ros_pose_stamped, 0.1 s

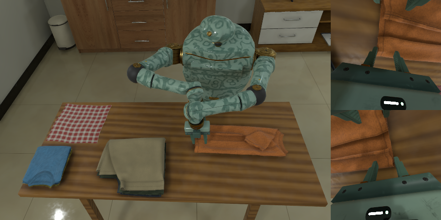R 492 -55 809, 9 13 -99, 12 -99 -12, 46. L 597 -38 808, -2 12 -99, -7 99 12, 46. Base. Camera 1404 37 1827, -68 -19 -70, -21 98 -7
right_pose: {position: {x: 0.4918, y: -0.0551, z: 0.8090}, orientation: {x: -0.995, y: -0.055, z: -0.047, w: 0.064}}
right_gripper: {position: 0.0455}
left_pose: {position: {x: 0.5969, y: -0.0377, z: 0.8079}, orientation: {x: 0.034, y: -0.997, z: -0.062, w: 0.010}}
left_gripper: {position: 0.0462}
base: {forward: 0.0000, left: 0.0000, turn_left: 0.000}

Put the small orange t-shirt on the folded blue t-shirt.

right_pose: {position: {x: 0.4920, y: -0.0548, z: 0.8086}, orientation: {x: -0.996, y: -0.046, z: -0.046, w: 0.066}}
left_pose: {position: {x: 0.5967, y: -0.0410, z: 0.8058}, orientation: {x: 0.038, y: -0.997, z: -0.061, w: 0.008}}
base: {forward: 0.0001, left: 0.0001, turn_left: 0.000}
